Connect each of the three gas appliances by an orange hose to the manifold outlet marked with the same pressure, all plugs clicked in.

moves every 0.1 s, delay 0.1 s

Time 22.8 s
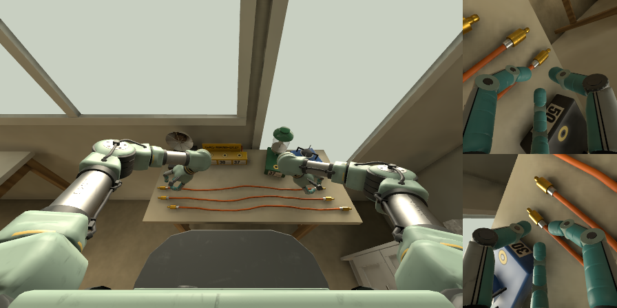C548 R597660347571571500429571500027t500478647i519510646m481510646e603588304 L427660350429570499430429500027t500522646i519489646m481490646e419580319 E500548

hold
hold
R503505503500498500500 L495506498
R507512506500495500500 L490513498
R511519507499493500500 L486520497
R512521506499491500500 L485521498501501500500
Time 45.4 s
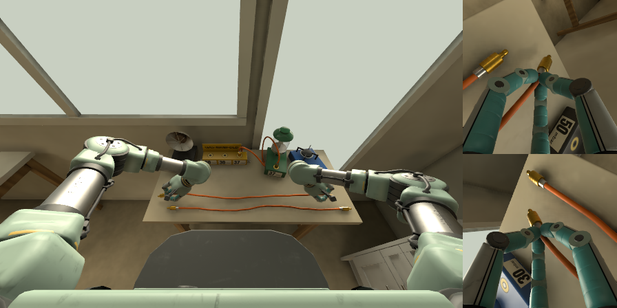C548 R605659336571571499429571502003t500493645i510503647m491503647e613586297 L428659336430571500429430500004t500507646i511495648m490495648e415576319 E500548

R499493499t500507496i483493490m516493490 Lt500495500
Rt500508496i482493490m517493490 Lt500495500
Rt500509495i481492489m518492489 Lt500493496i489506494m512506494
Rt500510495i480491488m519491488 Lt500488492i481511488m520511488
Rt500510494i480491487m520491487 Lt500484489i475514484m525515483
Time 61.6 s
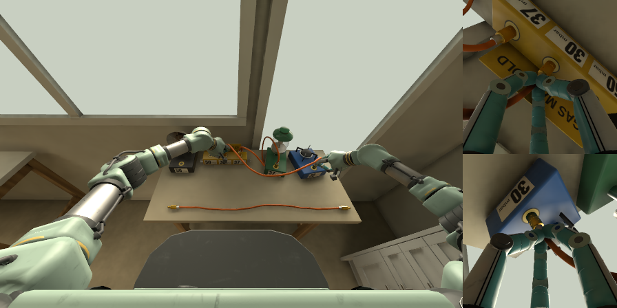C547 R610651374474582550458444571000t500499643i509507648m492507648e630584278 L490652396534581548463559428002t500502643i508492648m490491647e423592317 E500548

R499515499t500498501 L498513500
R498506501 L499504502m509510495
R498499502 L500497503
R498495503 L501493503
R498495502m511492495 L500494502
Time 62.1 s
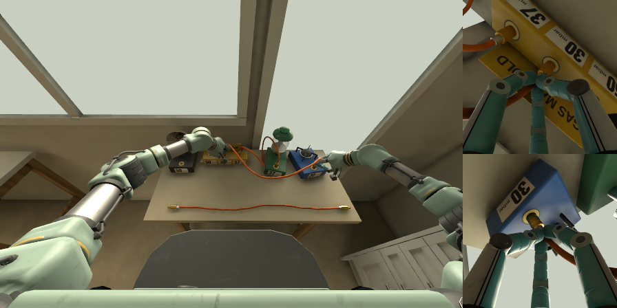C547 R610651374474583549458444571001t500497644i510506647m491507647e630583278 L489651395533581548463558428002t500503644i509494648m491492647e422592317 E500548

Rt500502499i487493494m513492494 L500495501
Rt500501500i488495495m511494495
Rt500502499
Rm511495494
Ri487495493m512495493
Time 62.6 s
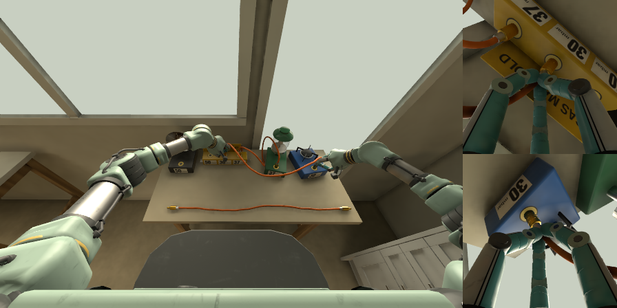C548 R609649373474584547457446572001t500495645i510503648m491504648e630582276 L489650394532583546462556426002t500505645i510497649m490494647e422590316 E500548

Rt500504498i486494493m513494493
R499499499t500505498i485494492m514493492
R499497499m514494492 L499497499
R499495499t500502499i488496494m511495494
L499496499
hold
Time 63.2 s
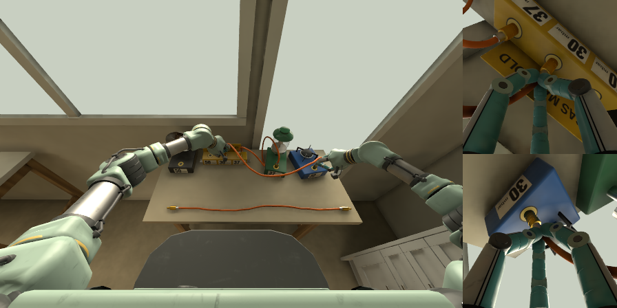C548 R609649372474584547457446573001t500495645i510503648m491503648e630582276 L489650394532583546462556426002t500505645i510497649m490495647e422590316 E500548

Rt500504498i486495493m513495493
Ri485495492m514494492
Rt500506497i484494491m515494491
Ri483494491m516493491
Rt500507496i483494490
Rt500501498i489497493m511497493 L499498499t500501499i493501495m506502496
R499497499t500492500i500503497m499503497 Lt500509500i502496497m498498498
R499498498t500485501i507508498m492508498 L499499498t500515501i507492498m493495499
Rt500485502i508509499m491509499 Lt500515502i508491499m492493500
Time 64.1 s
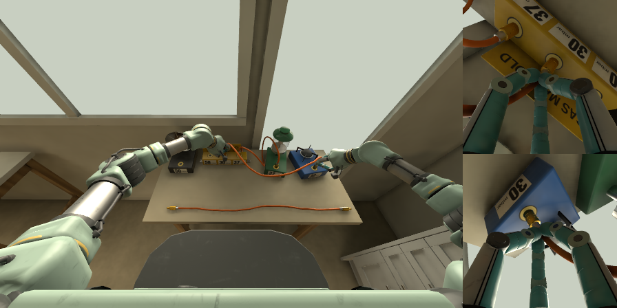C548 R609649372474584547457446573004t500493644i511502648m490503647e630581275 L489650394532583546462556426004t500508645i511498648m489495647e421590315 E500548

Ri507509500 Lt500509501i508491500
R499497498t500497501m495503501 L499498497t500503500i507494500m497497500
R500491496i501501500 L497492496i505496500
R501482494 L496483493
R503470489499500499500 L493471489499501501500
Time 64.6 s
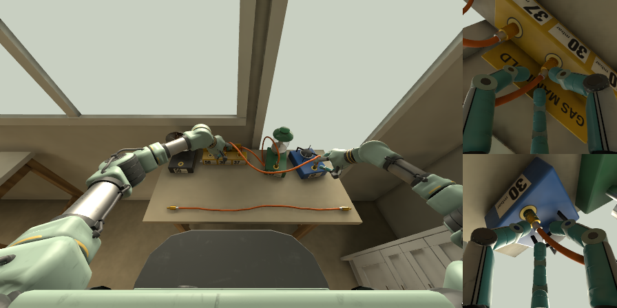C548 R609648372474584547457446572028t500478647i519512646m481511647e630581276 L489649394532582546462556427029t500522646i520487646m482489646e421590316 E500548

R504461485498498497500 L491462484498502503500i500500501
R503458483496495493500 L489457481496505508500i499501500
R503458482493491488500 L488458478494509512500i498501500
R501463481491489485500 L487463476491512516500i497502500
R501468481490488483500 L487468475490513518500
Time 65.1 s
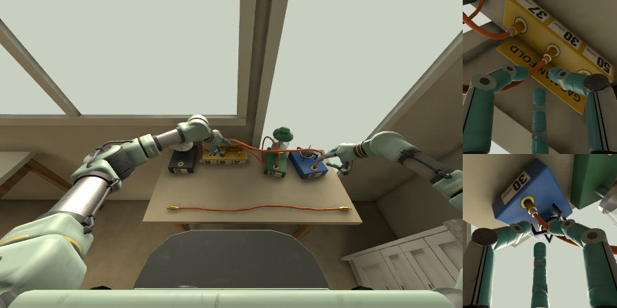C548 R610636367477587544451451572027t500479647i519511646m481511647e634574272 L486637389529586543456552427029t500521646i521487647m482489646e415582317 E500548

R501474479489487482500 L486473473490514519500i498502500
R501477478489487482500 L485477471490514520500
R500481476489487481500 L484481469490514520500
R500484475489487482500 L484484467489514519500
R500489474489487482500 L483488465489513519500
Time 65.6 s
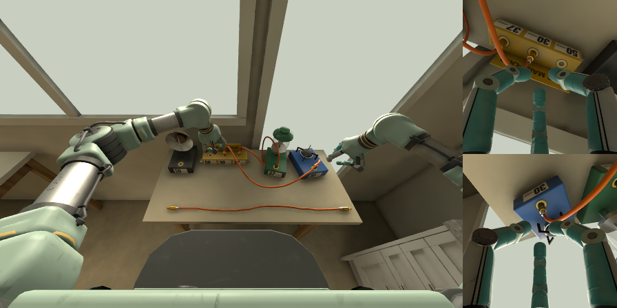C548 R612626358494596527429477567027t500479647i519511646m481511647e635566274 L480627377511596526431526432027t500522646i519489647m482489646e415567321 E500548

R500492474489487482500 L482492464489513519500
R499496473489487482500 L481496464490513519500
R499499473490488482500 L480500463490514519500
R499503472489487482500 L479503462490514519500
R500506472490487482500 L478506461490514520500
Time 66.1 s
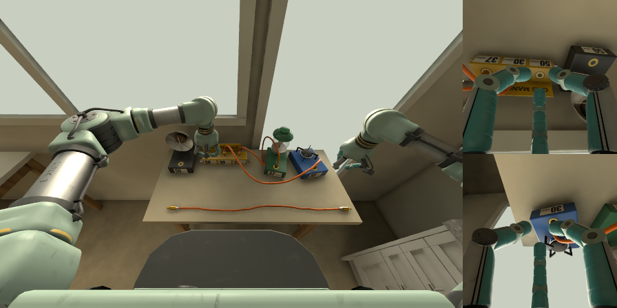C548 R612624348514598514416504555027t500479647i519511646m481511647e635564276 L472625363490599512417498444027t500522646i518489647m482489646e416559323 E500548

R500509472489487482500 L478509460490513520500
R500512472489487482500 L477512460490513520500
R500516472489488481500 L477516460490513519500
R500519472490487481500 L476519460489514519500
R500523472490487482500 L476523460489514519500
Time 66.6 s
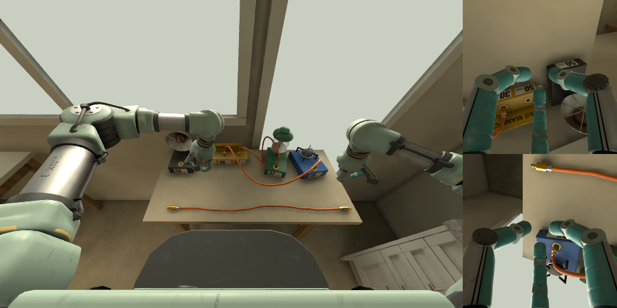C548 R614629338536593504413532537027t500479647i519511646m481511647e633566278 L463629348466594504412470462027t500522646i518489647m482489646e419556324 E500548

R500527472489487482500 L475527460489513519500
R500531473489487482500 L475531461490513519500
R500535475489487482500 L475535463490513519500
R500540477490488482500 L476540465490514519500
R500544480490488483500 L477544468490513519500e522539499
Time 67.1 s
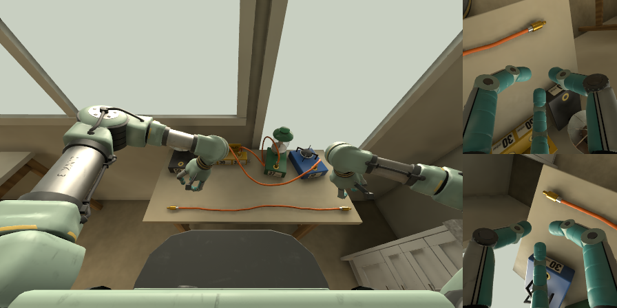C548 R615639328555583500418554519027t500479647i519511646m481511647e631571281 L455639335446584500417447481027t500522646i518489647m482489646e424559325 E500548

R500546484491490485500 L479547474492511516500e518544496
R500546488493492488500 L482546480494509512500
R500541493 L487542488496506507500
R500534497498497496500 L492534494
R500522499 L496523498
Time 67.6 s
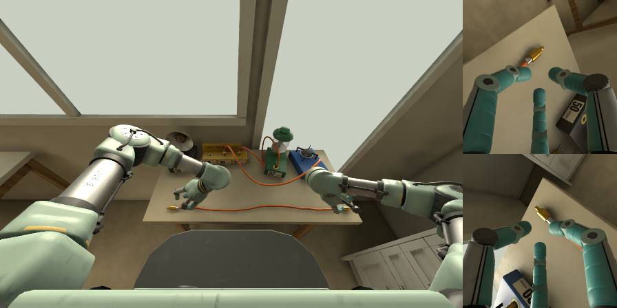C548 R616656323570572500428570502027t500479647i519511646m481511647e625582285 L447656325430571500429430499027t500522646i518489647m482489646e430574324 E500548

L498512499
hold
hold
hold
hold
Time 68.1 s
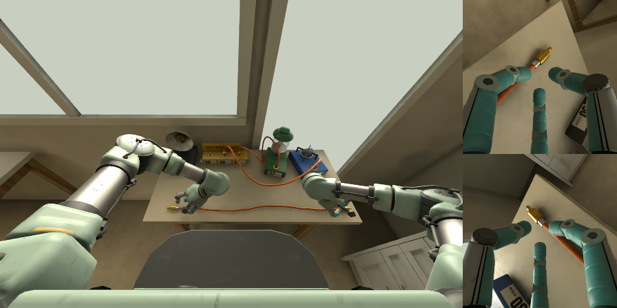C548 R616662323571571500429571500027t500479647i519511646m481511647e623586285 L446662325429571500429429501027t500522646i518489647m482489646e430579322 E500548

hold
R505507501 L492507497500499500500
R511516502 L486516496
R514523502 L483522496
R512522501 L485522497501499500500
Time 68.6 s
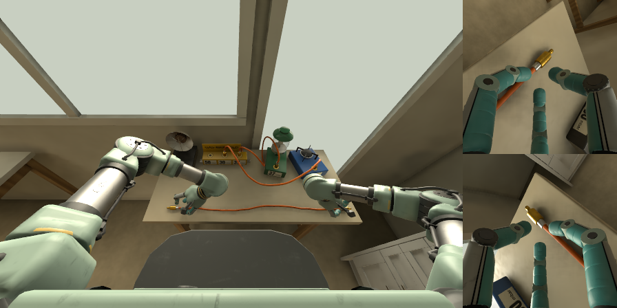C548 R618666323571571500429571500027t500479647i519511646m481511647e622588284 L443666324429571500429429500027t500522646i518489647m482489646e428582321 E500548

R507515501 L490515498
hold
hold
L499500499
hold
hold
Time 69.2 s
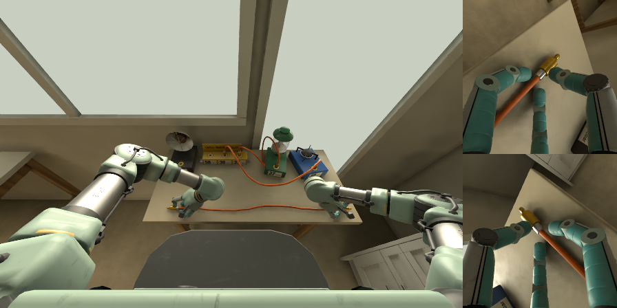C548 R620670324571571500429571500027t500479647i519511646m482510646e622590284 L441670324429571500429429499027t500522646i518489647m482489646e427585319 E500548

R500500499t500505499i497498500m503498500 L500500499t500497500i496502500m503502500
R501501499i496498500m504498500 L501501498t500496500m503503500
R501502498t500505500m504498500 L501502498i496503500m503503500
R500502498t500504500i496498500m504498500 L500503498t500496500i496503500m504503500
R499502498t500504501i497499501m504499501 L499503499t500496500i496503500m504502500
R499502499t500505500i497499501m504499500 Lt500496500i495502500m504502500
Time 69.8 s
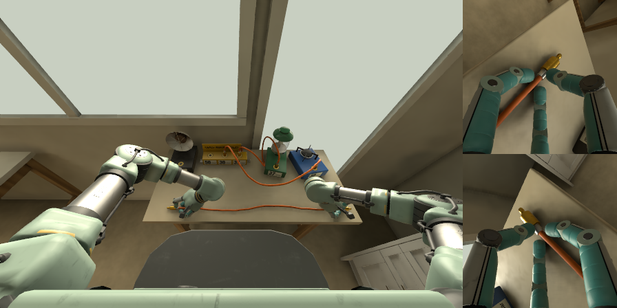C548 R621671324571571500429571500015t500485646i514507646m486507646e622590283 L441671324429571500429429499016t500517646i514493647m486492646e427586319 E500548

R499502499t500501500i496499501m504499500 Lt500496500i495502500m504502500
Rt500500499i495499500m505498500 Lt500496500i495501500m504501500
Rt500500499i495498500 Lt500496500i495502500m504501500
Ri494499500m505498500 Lt500501500i494502500m505501500
Ri496500500m502501500 Li498500499m506502500
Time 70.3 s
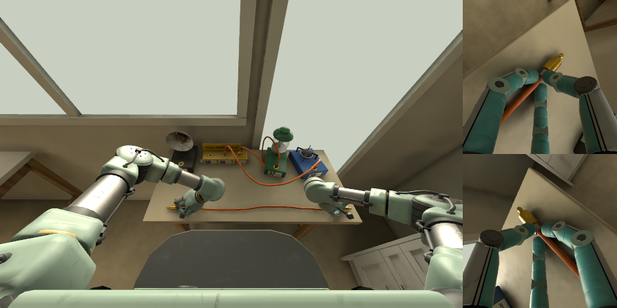C547 R621671324571571500429571500010t500484647i511504647m490504647e622590284 L441671324429571500429429499008t500512647i510496648m488495647e428586319 E500548

Rt500506497i492499496m507498496 Lt500498499i496500498m503500499
R501497499t500508497i490498495m510497495 L498498499t500493498i491503495m508502496
R501493499m510498495 L498494499t500492497i488504494m509503494
R500487499t500505498 L499487499i489504495m509503496
R499480499 L500481499m509503495
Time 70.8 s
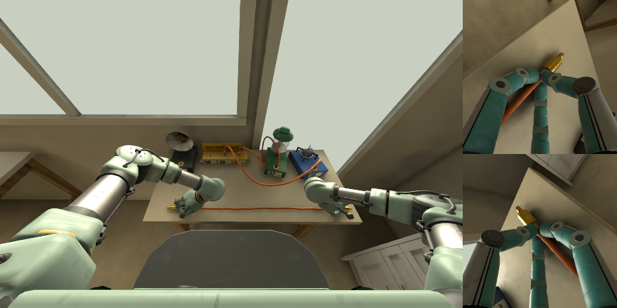C548 R621671324571571500429571500006t500488645i510503647m490503647e622590284 L441671324429571500429429499006t500510646i510496648m489496647e428586319 E500548

R497473499 L501474498e497482506
R496468499t500502499i490497495m510497495 L502469498i489504494m509503495
R495467499t500502499i489497494m511496494 L502467499t500497499i488505494m511504495
R496474499t500500503i498502500m502502500 L502474499t500496498i487505493m512505494
Lt500495497i486506492m513505493
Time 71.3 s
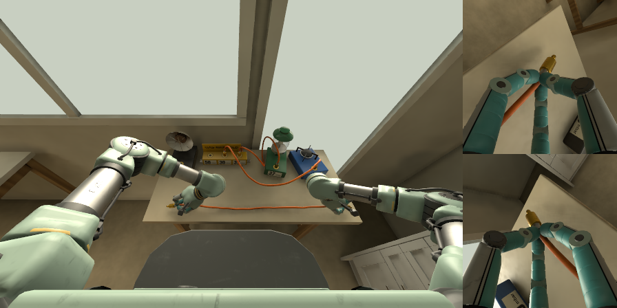C548 R620661324571571500429571500003t500492644i510503647m490503647e625585283 L442661324429571500429429499003t500508645i510497647m489496647e427577322 E500548

Rt500500503 Lt500494497i485507491m514506492
R499497499t500504501 Lt500493496i484507490m515506491
Rt500505500 Lt500492496i483508490m516507491
Rt500506500 Li482508489m517507490
Rt500504499i495498498m505498498 Lt500491495i481509488m518508489
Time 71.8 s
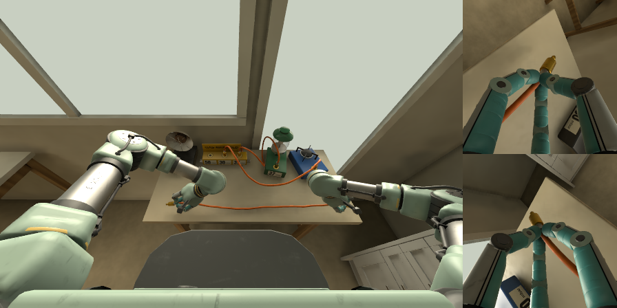C548 R620659324571571500429571500005t500494647i511505648m489505648e625584283 L442658324429571500429429499002t500507645i509497647m490497647e427575322 E500548

Rt500508495i486493493m513493493 Lt500490494i480509487m518508488
Rt500514491i479488487m521488487 Li479510486m519509487
Rt500517489i475486483m524486483 Lt500489494i478510486m520509487
Lt500493496i483507490m515506491
Rm523486484 Lt500497499i488504494m510503495
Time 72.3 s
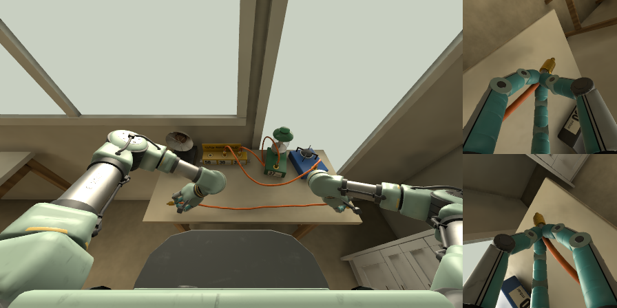C548 R620659324571571500429571500001t500496647i509506648m491506648e625584283 L442658324429571500429429499002t500507644i509497647m490497646e427575323 E500548

Lt500499500i490503496m508502496
Lt500498499i490504495
Lt500497499i488505494m511504495
Lt500496498i487506493m512505494
Lt500495498i486506492m513505493
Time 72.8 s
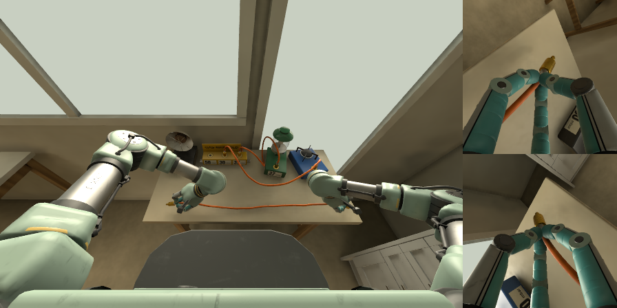C548 R620659324571571500429571500001t500496647i509506648m491506647e625584283 L442658324429571500429429499003t500507645i509497648m489496647e427575323 E500548

Lt500494497i485507491m514506492
Lt500493496i484507490m515506491
Lt500492496i482508490m517507491
Li481509489m517508490
Lt500491495i481509488m518508489
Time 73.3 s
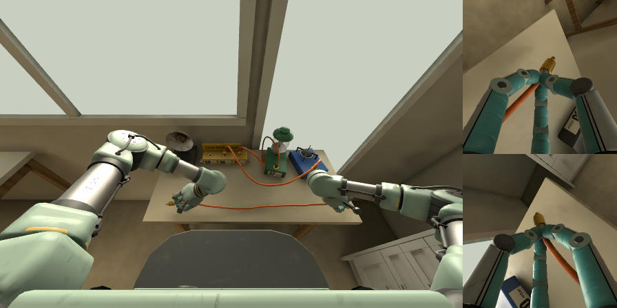C548 R620659324571571500429571500001t500496647i509506648m491506647e625584283 L442658324429571500429429499002t500507645i509497647m490496647e427575323 E500548

Lt500490494i479510487m519509488
Lt500489494i478510486m521509487
Lt500488493i477511485m521510486
Li477511484m522510485
Lt500488493
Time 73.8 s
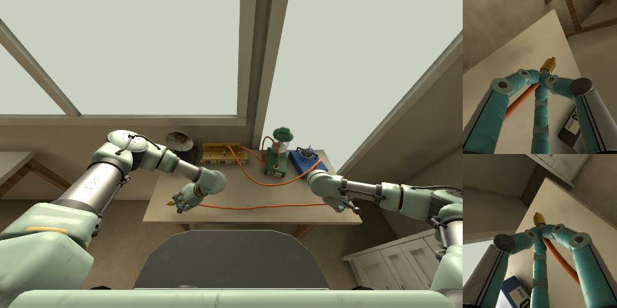C548 R620659324571571500429571500001t500496647i509506648m491506647e625584283 L442658324429571500429429499001t500506645i509497647m490497647e427575323 E500548

hold
R498501502
R497507505
R495513508
R493518508
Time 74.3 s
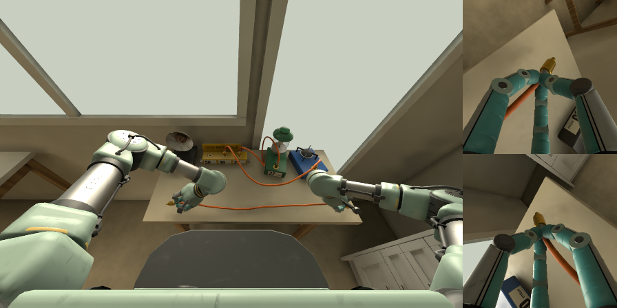C548 R620659325571571500429571500001t500496647i509506648m491506647e624584283 L442658324429571500429429499001t500506645i509497647m490497647e427575323 E500548

R493519506
R493519502
R494514500
R496508499
hold
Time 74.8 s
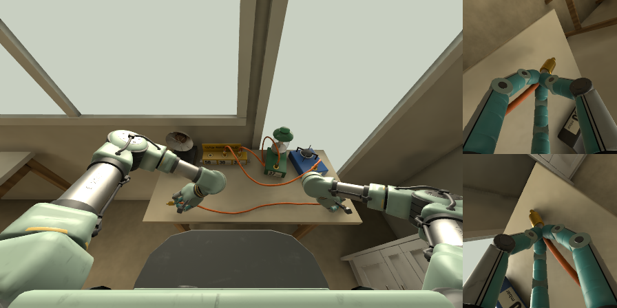C548 R617667327571571500429571500001t500496647i509506648m491505647e620590286 L442658324429571500429429499001t500506645i509497647m490497647e427575322 E500548

hold
hold
Rt500516490i478486484m522487485
Rt500507494i486491490m514492490
Rt500493498i500499496m500500496
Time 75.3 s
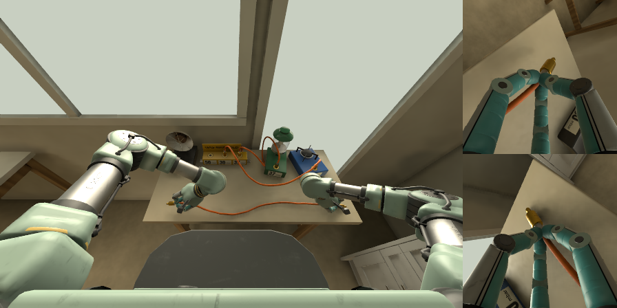C548 R617668327571570500430571500001t500496647i509506648m491506647e620590286 L442658324429571500429429499001t500506645i509497647m490497647e427575323 E500548

Rt500484500i509504499m491505499
Rt500483501i509506500m491507500
R499498499t500486502i509507501m491507501
Rt500495501i504503501m496503501
Ri501501500
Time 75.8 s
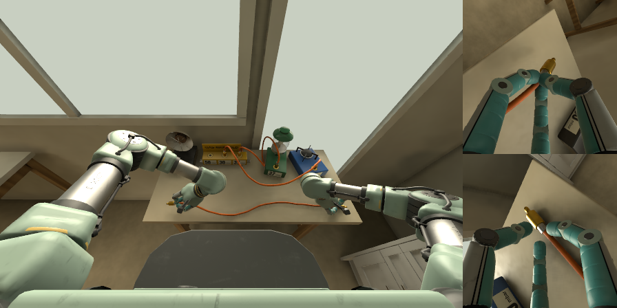C548 R617668327571571500429571500025t500479647i518510647m482510646e620590286 L442658324429571500429429499001t500506645i509497647m490497647e427575322 E500548

Rt500501500
R499500499
R499502499
R499504499
R499505499
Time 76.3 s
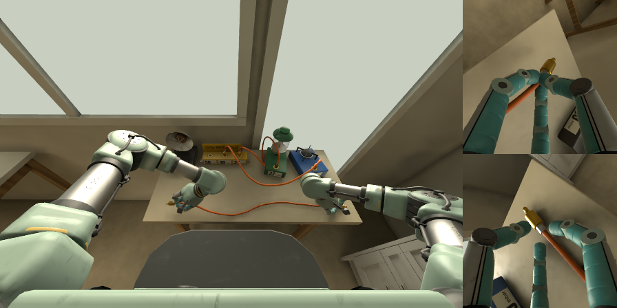C548 R617669327571571500429571500028t500478647i519511647m481511647e620590286 L442658324429571500429429499001t500506645i509497647m490497647e427575323 E500548

hold
hold
hold
R499500499t500506500i495498500m505498500
R499501500
R499502500t500506500i495498500m505498500
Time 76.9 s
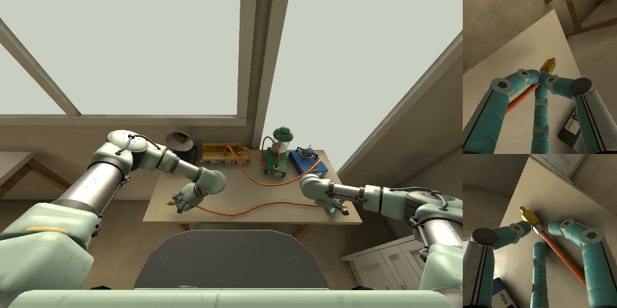C548 R617670327571571500429571500023t500481647i517509647m483509647e619591286 L442658324429571500429429499001t500506645i509497647m490497647e427575323 E500548

R499502500t500506500i495498500m505498500
R499502499t500506500i496498500m504498500
R499502499t500506499i496498500m504498500
Rt500501499i495498500m504498500
Ri495498500m504498500
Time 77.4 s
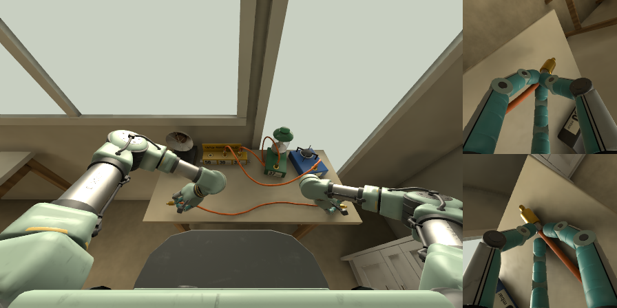C548 R617671328571570500430571500011t500486648i513506647m489506646e619592287 L443658324429571500429429499001t500506645i509497647m490497647e427576323 E500548

Ri494498500m505498500
Ri498501499m506498500
Rm507499499
R501500498i495501498m504501498
R501497497t500506498i489498496m508498496
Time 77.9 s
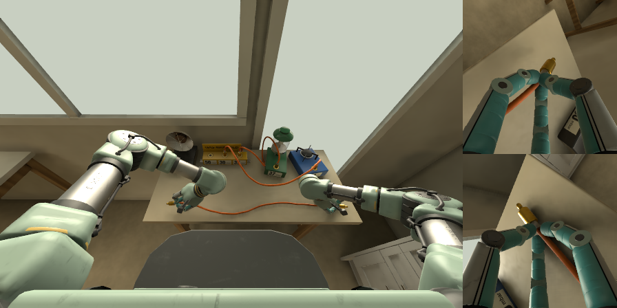C548 R617671328571571500429571500008t500486647i512503647m491502648e619592286 L443658324429571500429429499001t500506645i509497647m490497647e427576323 E500548

R500493497t500507497i487497495m509497495
R500487498t500506497
R498481499
R497473500i488497494m511497494
R496468500t500503499i487496494m512496494
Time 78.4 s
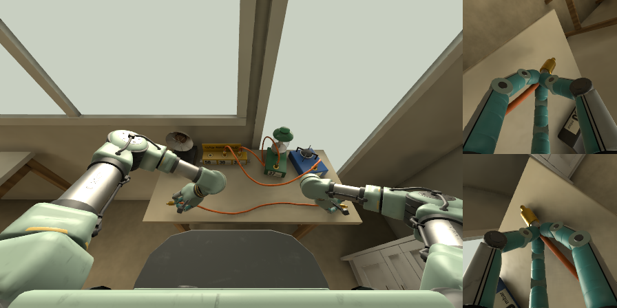C548 R617669327571571500429571500004t500491644i511502647m490502647e619590286 L442658324429571500429429499001t500506645i509497647m490497647e427575323 E500548

R495465499i486496493m513496493
R495467499t500504498i485495492m514495492
R496476499t500505497i484494491m516495491
R498485499t500506497i483494491m517494491
Rt500507497i482493490m518493490
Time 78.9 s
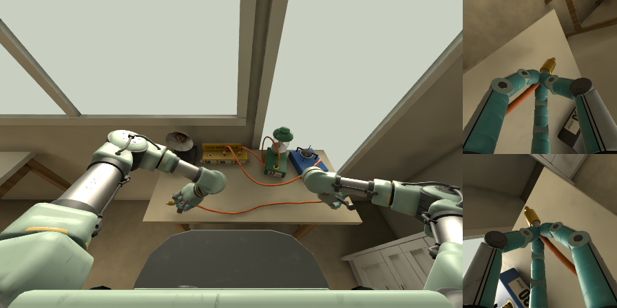C548 R616657327571571500429571500003t500492644i510502647m491502647e623584286 L442658324429571500429429499001t500506645i509497647m490497647e427575323 E500548

Rt500508496i481493489m518493489
Rt500509495i480492488m520492488
Rt500509495i479491487m521492487
Rt500510494i478491486m522491486
Rt500511494i477491485m523491485
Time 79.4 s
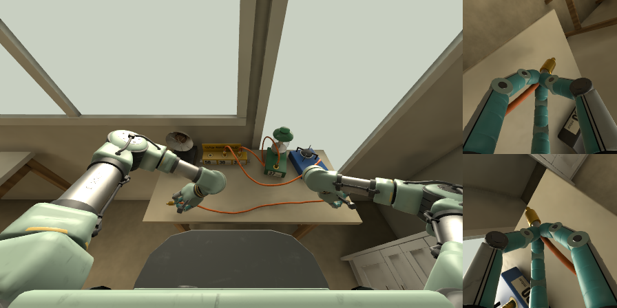C548 R616656327571571500429571500002t500492644i509502647m491501647e623584286 L442658324429571500429429499001t500506645i509497647m490497647e427575322 E500548

R497496499i477490484m523490484 L499497499
R489484499501501501500 L498490498501499499500
R478470499501501502500 L497481498501498498500
R465458501503504505500 L496473498503496495500
R454452503504506508500 L494469500504494492500
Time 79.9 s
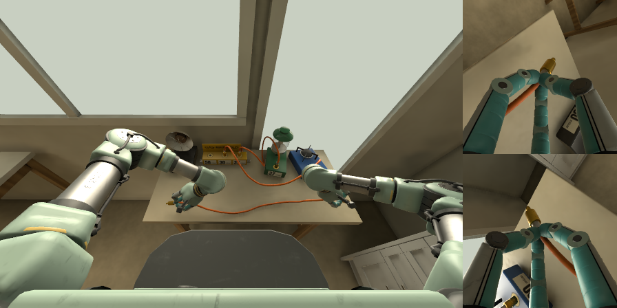C548 R612652327570572500428570501001t500493644i509502647m491501647e622580289 L442655324430571500429430498001t500506645i509497647m490497647e425572323 E500548

R446451507506507510500 L493469503506493489500
R441453510506508511500 L493470506506492488500
R438457513506509512500 L493473508507492487500
R436461514506509512500 L493475509507491487500e464484489
R435464516506509513500 L493477511507491487500e464488487
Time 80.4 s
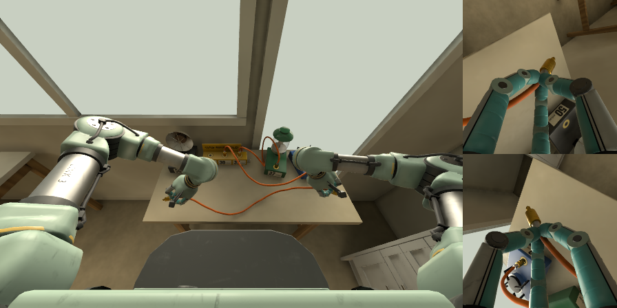C548 R594636330561580500421560512001t500493644i509502647m491501647e618570299 L441646325439580499421440487001t500506645i509497647m490497647e416563322 E500548

R434467518506509513500 L492479512507491487500e464492485
R433470519507510513500 L492480514507491487500
R432473521507510513500 L492481515507491487500
R432475522507510513500e461490527 L492482516507491487500
R432476523507509514500e461495524 L492484517507490487500
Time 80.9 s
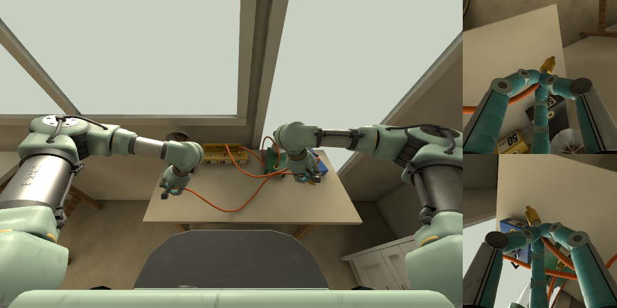C548 R568625337546589500415544527001t500493644i509502647m491501647e605560311 L439638330454589501414456473001t500506645i509497647m490497647e402559316 E500548

R433479524508509514500 L492485518508490486500
R433480525508510515500 L493487519508490486500
R433482526508510515500 L493488519508490485500
R433484527508511516500e460506516 L493489520508489485500
R433486529509511516500e457510515 L492489521508489484500
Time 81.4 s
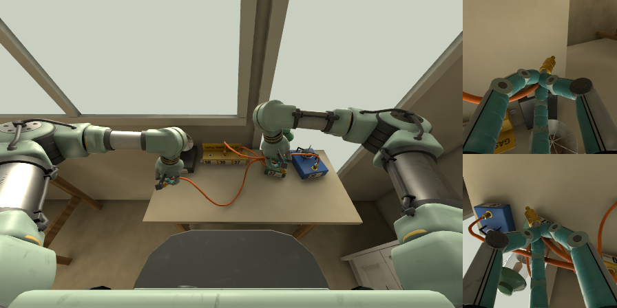C548 R542617347529595504413525542001t500493644i509502647m491501647e591557320 L436633338471596505413475458001t500506645i509497647m490497647e391558309 E500548

R434488529509511516500e459515512 L493490523509489484500
R434490531509511517500 L493492524509489483500
R435493531509511517500 L493493525510488483500
R435495533510512518500 L493494527510488482500
R436498533511513518500 L493495528510487482500
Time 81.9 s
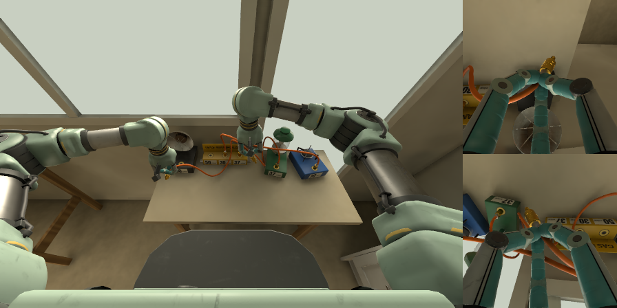C548 R516613359510599512417502556001t500493644i509502647m491501647e575561325 L434631347491599512417499444001t500506645i509497647m490497647e382560301 E500548

R438501535511513519500 L493497529510487482500
R441505535511513520500 L494499530511486481500
R445510536511513520500 L494502530511486481500
R449514536512514520500 L495504531511486480500
R454520535512514520500 L495507531511486480500
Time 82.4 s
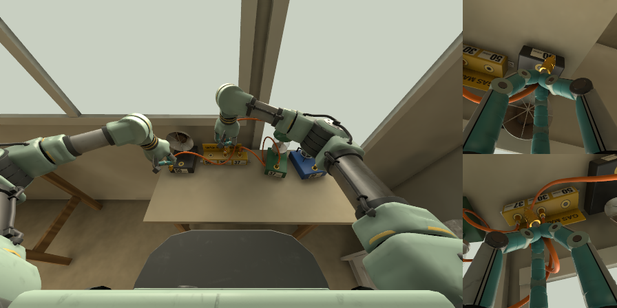C548 R491614373489596525431475568001t500493644i509502647m491501647e559569326 L432630359511596526432526432001t500506645i509497647m490497647e377565294 E500548

R459526535512514520500 L496510532511487480500
R466535534512514520500 L496514531511487480500
R472543532511513519500t500509495i479492487m521492487 L497518530511487482500
R481548527509509514500t500505497i484495491m516495491 L498520526508490487500
R488549522506505509500t500501500i490498495m510498495 L500521521505494492500
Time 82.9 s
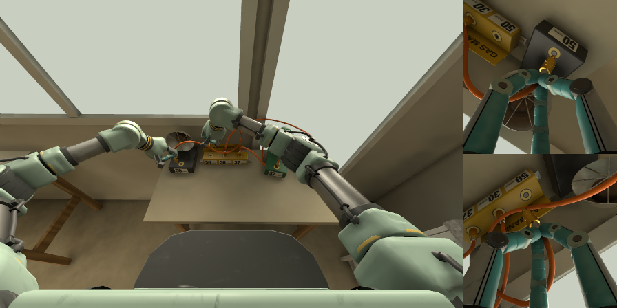C548 R475625388472587541454450574001t500493644i509502647m491502647e549582322 L431635372529586542455551427001t500506645i509497647m490497647e375573289 E500548

R494543515 L501517515
R499536510 L501514509
R500523504t500502499i487496494m512497494 L501508505
Ri486496493m513496493
Rt500503498i485495492m514495492
